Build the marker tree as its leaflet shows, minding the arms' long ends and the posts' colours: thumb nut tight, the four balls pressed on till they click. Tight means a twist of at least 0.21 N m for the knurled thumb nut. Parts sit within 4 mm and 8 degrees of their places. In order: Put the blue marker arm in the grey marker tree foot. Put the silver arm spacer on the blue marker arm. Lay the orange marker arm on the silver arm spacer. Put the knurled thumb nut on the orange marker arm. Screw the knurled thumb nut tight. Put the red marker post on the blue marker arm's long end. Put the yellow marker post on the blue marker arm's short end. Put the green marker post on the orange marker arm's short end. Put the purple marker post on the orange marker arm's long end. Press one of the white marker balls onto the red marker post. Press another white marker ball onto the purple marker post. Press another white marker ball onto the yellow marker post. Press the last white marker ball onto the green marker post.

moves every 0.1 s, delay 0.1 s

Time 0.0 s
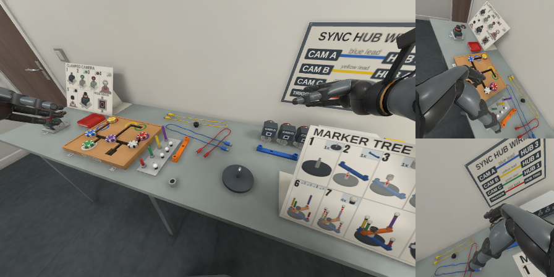C541 R567540343432545558569513571096t517487622i529606624m506607625r482607621e624578248 L400545332572553544568456441096t517513622i529394624m506393625r482393621e375575233 E499540

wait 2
Lr501511502
Lr504542495
Lr505563468
Lr504553450
Lr501526455
hold
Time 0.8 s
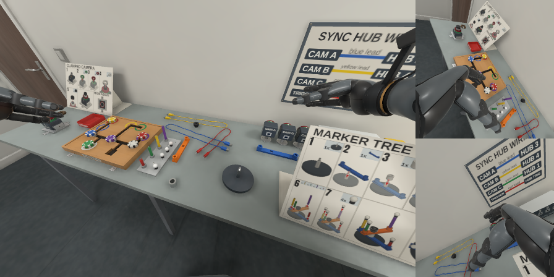C541 R567540343432545558569513571096t517487622i529606624m506607625r482607621e624578248 L400545332572553544568456441096t517513622i529394624m506393625r487455594e375575233 E499540

Lr500502492
Lr500500495
R500498500 L500498500r500499496
R500494500e500494500 L500494500e500494500
R500488500e500488499 L500488500e500488500
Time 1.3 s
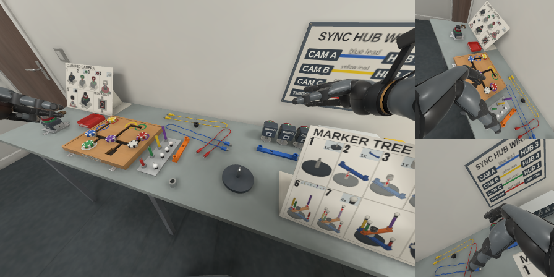C541 R567540343432545558569513571096t517487622i529606624m506607625r482607621e624577248 L400544332572553544568456441096t517513622i529394624m506393625r487460567e374574233 E499540

R500482500e500482500 L500482500e500482500
R500477499e500478501 L500477499e499478501
R500474499e501475502 L500474500e499476502
R500476500e501477501 L500476500e499477501
R500479500e500480501 L500479500e500479500
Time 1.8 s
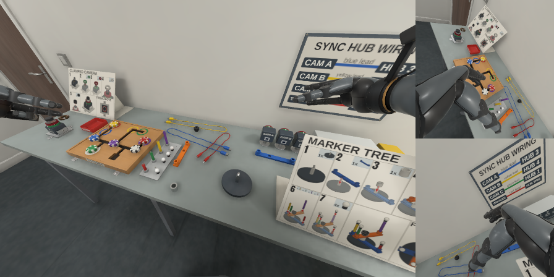C541 R567539342432545558569513571096t517487622i529606624m506607625r482607621e625577249 L400543332572553544568456441096t517513622i529394624m506393625r487460567e374574234 E499540

R500480500e500481500 L500480500e500481500
R500481500e500481500 L500481500e500481500
R500482500e500482499 L500482500e500482499
R500481500e500481500 L500481500e500481500
R500481500e500481500 L500481500e500481500
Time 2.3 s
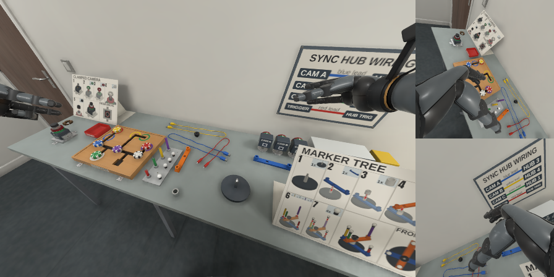C541 R567538343432545558569513571096t517487622i529606624m506607625r482607621e625577249 L400543332572553544568456441096t517513622i529394624m506393625r487460567e374573234 E499540

R500482500e500482500 L500482500e500482500
R500483500e500483499 L500483500e500483499
R500482500e500482499 L500482500e500483500
R500480500e500481500 L500480500e500481500
R500480500e500481500 L500480500e500480500
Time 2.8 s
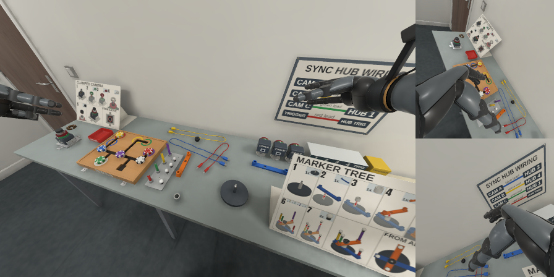C541 R567539343432545558569513571096t517487622i529606624m506607625r482607621e625577249 L400543332572553544568456441096t517513622i529394624m506393625r487460567e374573234 E499540

R500481500e500481500 L500481499e500481499
R500482500e500482499 L500482499e500482499
R500483500e499483499 L500483500e501483499
R500488500e499487497 L500487500e501485498
R500494500e499493498
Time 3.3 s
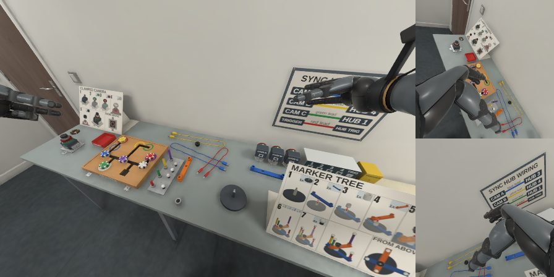C541 R567540343432545558569512571096t517487622i529606624m506607625r482607621e624577248 L400544332572553544568456441096t517513622i529394624m506393625r487460567e374574233 E499540

L500499500
hold
R500500500
hold
Lt500499500i500501500m500501500
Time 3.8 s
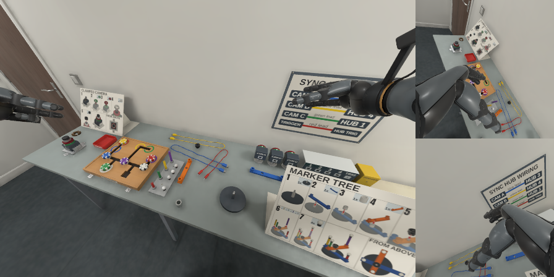C541 R567541343432545558569513571096t517487622i529606624m506607625r482607621e624578248 L400545332572553544568456441096t517513622i529394624m506393625r487460567e375575233 E499540

L507504499498496500500t500494502i499506501m500507500
L515511500495491499500t500488502i499511501m500512500
L514511500495492499500t500486502i499514501m500512500
L507505500t500489500i499512500m500512500
L501501500499499500500t500491499i499512500m500512500
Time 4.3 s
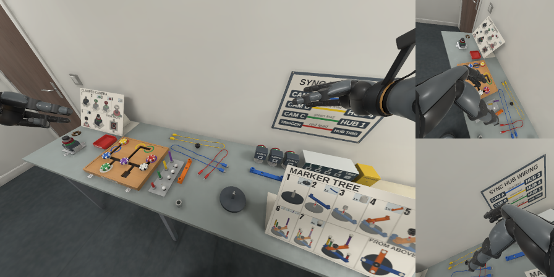C541 R567541343432545558569513571096t517487622i529606624m506607625r482607621e624578248 L404549332568555548573453450074t517499624i528409625m506407625r487460567e374574232 E499540

Lt500491499i499511500m500512500
Lt500488500i499512500m500512500
Lt500487500i499506500m500511500
L501501501500501500500i500505500m500505500
L502504501500503501500t500497500i500503500m500504500
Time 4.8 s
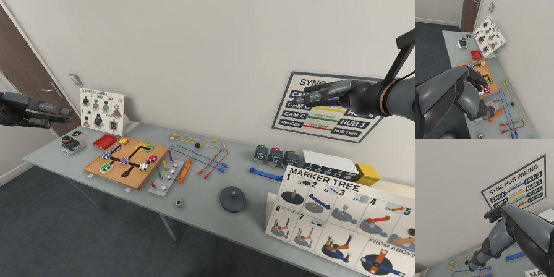C541 R567541343432545558569513571096t517487622i529606624m506607625r482607621e624578248 L404549333568555548573453450043t517483624i526423625m506424625r487460567e374573232 E499540

L502507502499506502500t500498500e501505504
L502510503498508503500t500497499i500503499m500504499e501506506
L504513505498511503500t499500500i500501500m500501500e502508509
L506517506498514504500t499500500e502509508
L508520506499517505500t500501500e503509509
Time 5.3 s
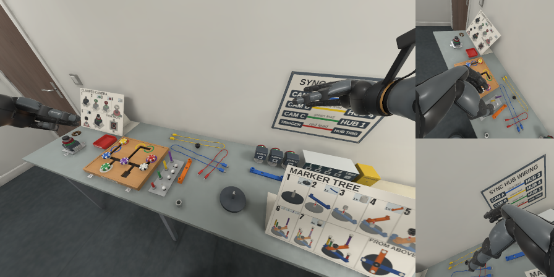C541 R567540343432545558569512571096t517487622i529606624m506607625r482607621e624578248 L406554334572559536567454441037t517481623i526426624m506427624r487460567e375576234 E499540

L510523506499520506500m500499500e504511512
L513525507499523506500e505513516
L516527508500525506500e506513518
L520528508501528506500e507513518
L524529507502531506500e509513521
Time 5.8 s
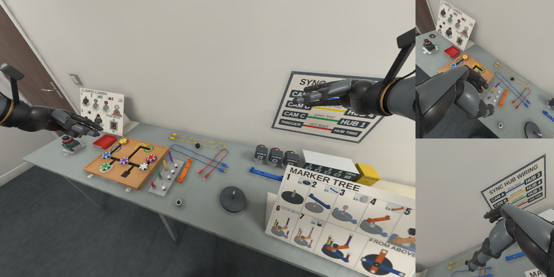C541 R567540343432545558569512571096t517487622i529606624m506607625r482607621e624578248 L414569337573568500537460416039t517481623i526426625m506425624r487460567e378583244 E499540

L527530507504534506500e510513524
L530531507506536505500e511513525
L533531507507538505500e513511527
L536530506509540505500e515509529
L539529505510542504500
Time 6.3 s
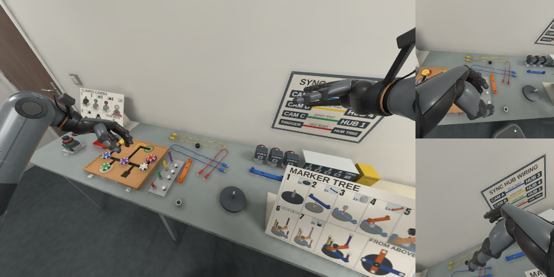C541 R567540343432545558569512571096t517487622i529606624m506607625r482607621e624578248 L429585339555576465483470406039t517481623i526426625m506425624r487460567e383588255 E499540

L540528503511543502500
L541527502513544501500
L543526502514545500500e519503530
L542524501514545499500e519499530
L541523500514544497500e521497529
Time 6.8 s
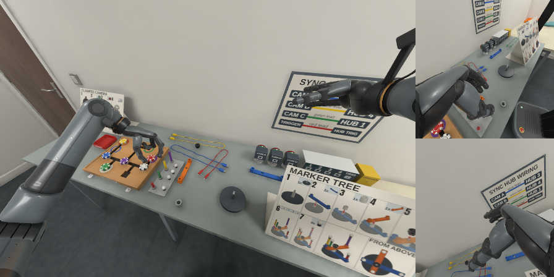C541 R567540343432545558569513571096t517487622i529606624m506607625r482607621e624578248 L452601340513588454413488452039t517481623i526426625m506425624r487460567e395591275 E499540

L541521499514543496500e522496527
L539520498514543496500e522495527
L537519498513542495500e522493526
L535517497512540494500e522492523
L532516497511539494500e522491521
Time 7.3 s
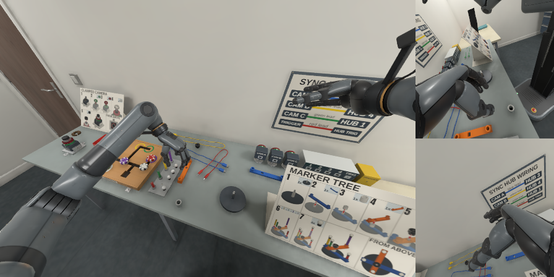C541 R567540343432545558569513571096t517487622i529606624m506607625r482607621e624578248 L472613340492597476404500529039t517481623i526426625m506425624r487460567e407588290 E499540

L528515496509536494500e520490519
L526514496508534494500e519490517
L523513496507531494500e519490516
L519511497505528495500e517490513
L517509496504526495500e516490512
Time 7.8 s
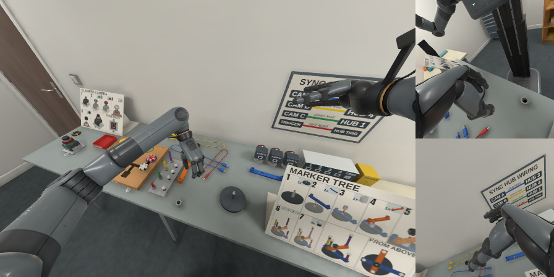C541 R567540343432545558569513571096t517487622i529606624m506607625r482607621e624578248 L485620339494600493435501576039t517481623i526426625m506425624r487460567e416583297 E499540

L514508497504522496500e514491510
L511507498503518497500e512492508
L509506498502515497500e510494506
L507505498501512498500e508495505
L504503499501509499500e506496504
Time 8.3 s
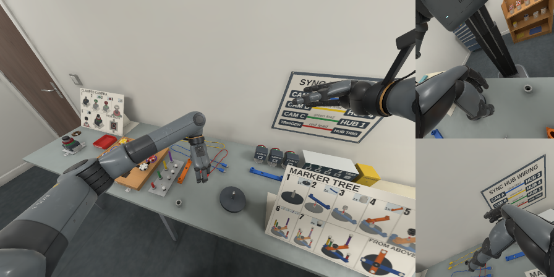C541 R567541343432545558569513571096t517487622i529606624m506607625r482607621e624578248 L491624338499600500467500594039t517481623i526426625m506425624r487460567e423579302 E499540

L503501499500505499500e503498502
L501500499500502499500
hold
hold
L500500500
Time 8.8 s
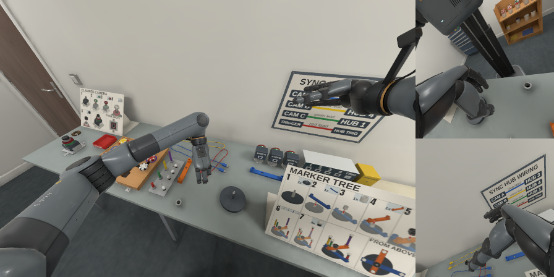C541 R567540343432545558569513571096t517487622i529606624m506607625r482607621e624578248 L492624337500600500473500596039t517481623i526426625m506425624r487460567e425577304 E499540

hold
B502500496
B508500486
B516500471
R502501502 L502501502 B523499457
B529499446
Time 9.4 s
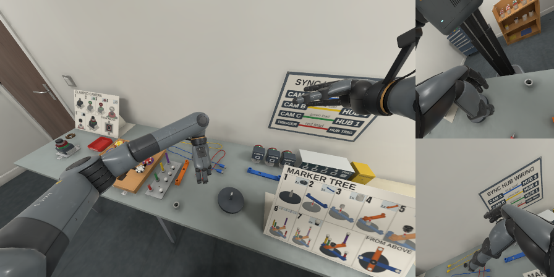C540 R568540343432545558569512571096t517487622i529606624m506607625r482607621e625578248 L493624338500600500473500596039t517481623i526426625m506425624r487460567e427578308 E499540

B533498439
B537498433
L501499499500501500500 B541497426
B542497425
B542497425
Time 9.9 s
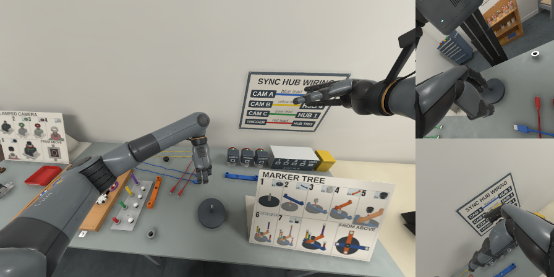C541 R568540342432545558569512571096t517487622i529606624m506607625r482607621e624578249 L493624338500600500474500596039t517481623i526426625m506425624r487460567e426577304 E499540

R502501500 B540497429
B538497433
B534498440
L499499499 B529498450
R499499499 B523499460
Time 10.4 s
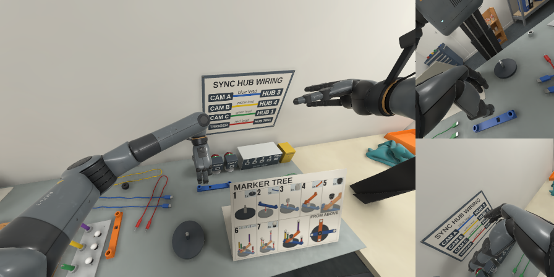C541 R568540342432545558569513571096t517487622i529606623m506607625r482607621e624578248 L493624337500600500474500597039t517481623i526426625m506425624r487460567e425577303 E499540

R498499499 B516499472
B508499486
R497498498 L498499497501499500500
hold
L498499498
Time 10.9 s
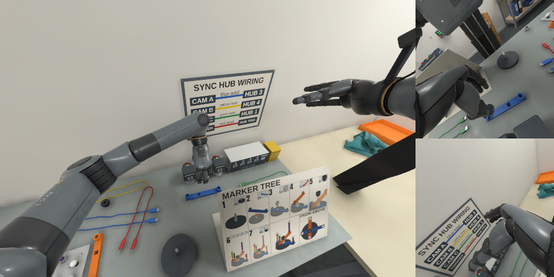C541 R567540342432545558569513571096t517487622i529606623m506607625r482607621e624578248 L493624337500600500473500596039t517481623i526426625m506425624r487460567e425577303 E499540

R500500500
hold
hold
hold
hold
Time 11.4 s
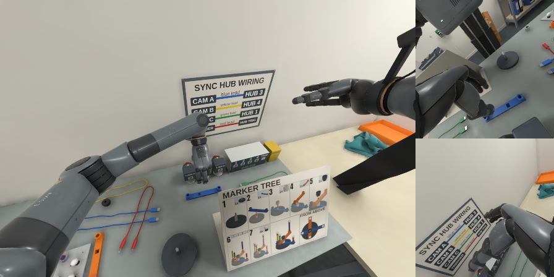C541 R567540343432545558569513571096t517487622i529606623m506607625r482607621e624578248 L492624337500600500473500596039t517481623i526426625m506425624r487460567e424577303 E499540

hold
hold
B500500500 E508504
E532514
E565529
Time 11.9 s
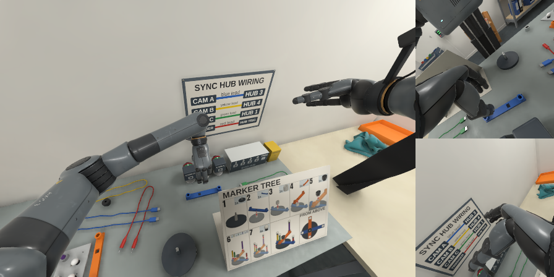C541 R568540342433545558570513571096t517487622i529606623m506607625r482607621e624578247 L493624337500600500474500596039t517481623i526426625m506425624r487460567e425577304 E499541

E596542
E614550
E613549
E592540
E557525
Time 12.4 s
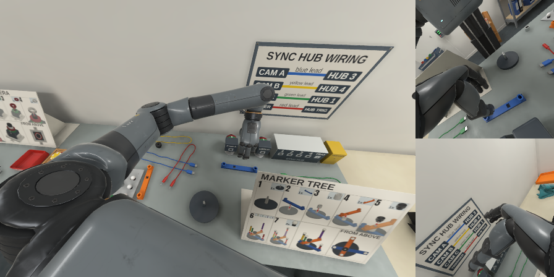C553 R612536302466545583594513531096t517487622i529606623m506607625r482607621e619574192 L543620331500600500520500598039t517481623i526426625m506425624r487460567e467573332 E526552

hold
hold
hold
hold
hold
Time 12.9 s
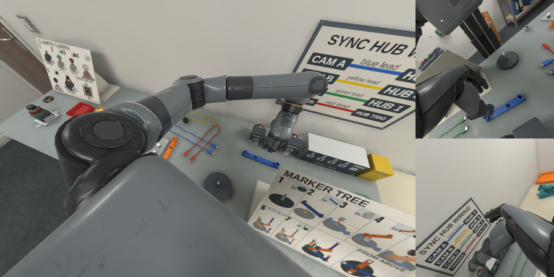C558 R623535280483545588598513512096t517487622i529606623m506607625r482607621e609572170 L562619322500600500539500592039t517481623i526426625m506425624r487460567e487572338 E537557

hold
L500511499e501497501
L501524498500501500500e503498500
L503535497e505506496
L504543496500501500500e507514491
L503546496500501500500e508517489
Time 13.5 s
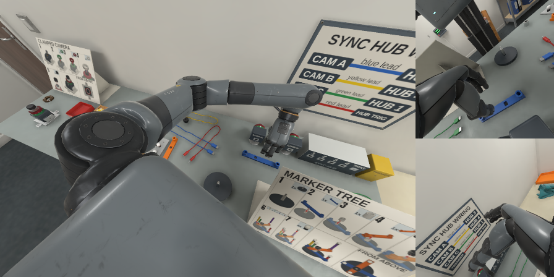C558 R623535280483545588598513512096t517487622i529606623m506607625r482607621e609572170 L563633321500600500540500591039t517481623i526426625m506425624r487460567e490574336 E537557

L502543496500502500500
L501534498
L500524499
L500513500
hold
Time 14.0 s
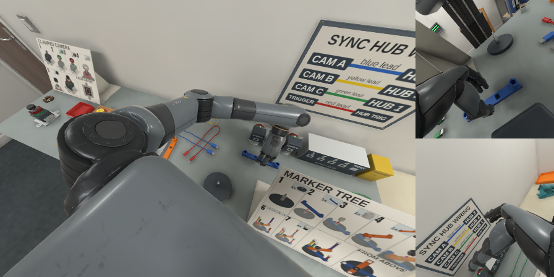C558 R623535280483545588598513512096t517487622i529606623m506607625r482607621e609572170 L563649320500600499542501591039t517481623i526426625m506425624r487460567e493580332 E537557

hold
hold
hold
L499507501
L498514501
L499515500
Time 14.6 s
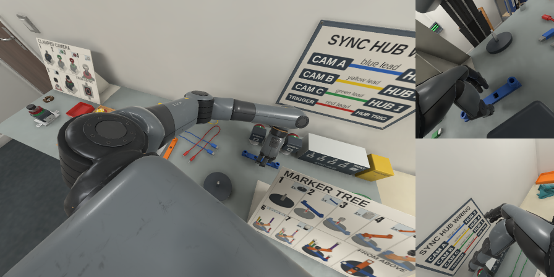C558 R623535280483545588598513512096t517487622i529606623m506607625r482607621e609572171 L563651320500600500542500591039t517481623i526426625m506425624r487460567e493581332 E537557

L500511500
L500506500
hold
hold
Lt500496500i500505500m500505500
hold
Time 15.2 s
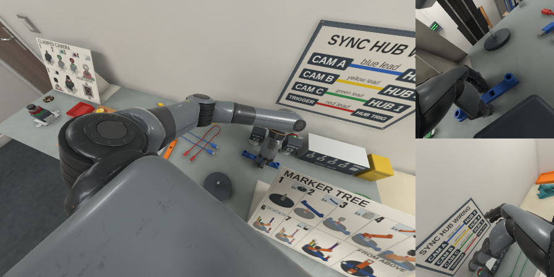C558 R623535280483545588598512512096t517487622i529606623m506607625r482607621e609572171 L563655320500600500542500591039t517481623i526426625m506425624r487460567e494583330 E537557

Lt500496500i499505500m500505500
Lt500497500i499506500m500505500
Lt500497500i499506500m500505500
Lt500497500i499506499m500505500
Lt500497500i499506499m500505500
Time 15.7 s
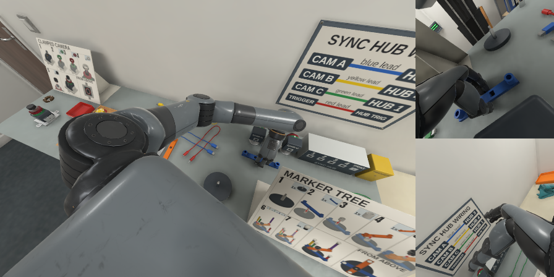C558 R623535280483545588598513512096t517487622i529606623m506607625r482607621e609572171 L563655320500600500542500591026t517476623i525433625m506433625r487460567e494583330 E537557

Lt500497500i499506500m500505500
L500501500t500501500i500499500m500502500
Lt500496499i500500499m500501499
Lt501490498i500502499m500503498r500500497
Lt501486497i500505499m500505498
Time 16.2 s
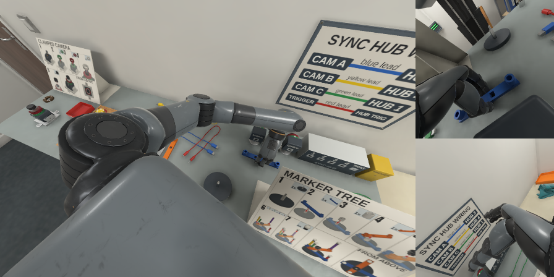C558 R623535280483545588598512512096t517487622i529606623m506607625r482607621e609572171 L563655320500600500542500591022t517476623i525437624m506437625r487460567e494583330 E537557

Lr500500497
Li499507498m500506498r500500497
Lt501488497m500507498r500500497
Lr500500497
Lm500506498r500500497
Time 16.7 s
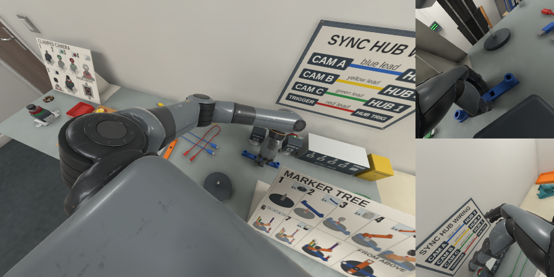C558 R623535280483545588598513512096t517487622i529606623m506607625r482607621e609572171 L563655320500600500542500591019t517473623i525437624m506437624r487460562e494583330 E537557

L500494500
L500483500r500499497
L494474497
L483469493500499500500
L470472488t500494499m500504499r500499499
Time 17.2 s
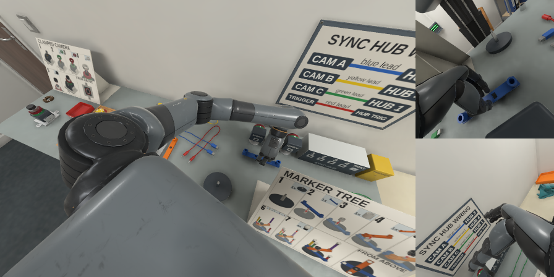C558 R623535280483545588598513512096t517487622i529606623m506607625r482607621e608572170 L562649320500600500542500591008t518466622i525441623m506441623r487459558e491581332 E537557

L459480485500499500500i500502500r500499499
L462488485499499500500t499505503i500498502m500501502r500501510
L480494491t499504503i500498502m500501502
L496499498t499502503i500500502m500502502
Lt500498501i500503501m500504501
